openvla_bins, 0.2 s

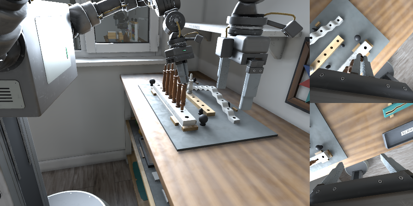R 168 -23 439, -3 91 41, 8 41 -91, 110. L 113 -88 767, 22 96 16, -70 27 -66, 8. Base. Camera 1187, 3 -91 -41

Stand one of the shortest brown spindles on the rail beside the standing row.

128 128 128 128 128 128 255 128 133 130 128 128 128 0 128 128 128
